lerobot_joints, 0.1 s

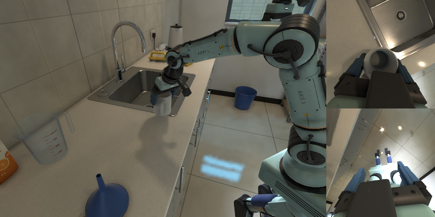R joints -64 24 -26 54 -10 111 34, 297 2 327, 0 0 -100, 0 -100 0, 94. L joints 29 4 2 94 -6 43 -21, 391 451 104, 42 7 -91, 15 -99 0, 83. Torso joints 302. Camera -193 726 481, 75 -36 -55, -43 -90 0
{"right_j1.pos": -63.8, "right_j2.pos": 23.9, "right_j3.pos": -26.4, "right_j4.pos": 53.9, "right_j5.pos": -10.5, "right_j6.pos": 111.0, "right_j7.pos": 34.2, "right_grip.pos": 100, "left_j1.pos": 29.1, "left_j2.pos": 4.4, "left_j3.pos": 1.9, "left_j4.pos": 93.6, "left_j5.pos": -6.4, "left_j6.pos": 42.9, "left_j7.pos": -20.8, "left_grip.pos": 88, "t1.pos": 302.2}

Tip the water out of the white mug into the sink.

{"right_j1.pos": -63.8, "right_j2.pos": 23.8, "right_j3.pos": -26.4, "right_j4.pos": 54.0, "right_j5.pos": -10.5, "right_j6.pos": 110.9, "right_j7.pos": 34.3, "right_grip.pos": 100, "left_j1.pos": 24.5, "left_j2.pos": 5.0, "left_j3.pos": 5.7, "left_j4.pos": 95.2, "left_j5.pos": -7.8, "left_j6.pos": 43.6, "left_j7.pos": -23.7, "left_grip.pos": 72, "t1.pos": 302.2}
